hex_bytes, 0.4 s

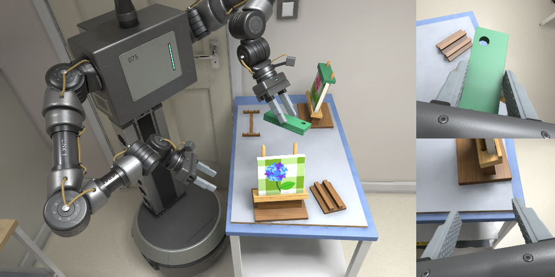R -73 761 653, 77 62 -13, 0 -21 -98, 66. L 167 572 715, 40 73 -55, -65 -20 -73, 45. Camera 894, -7 66 75, 99 11 0

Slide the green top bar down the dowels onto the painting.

8008008008008008006758088FB8C2A5C8C6554AED
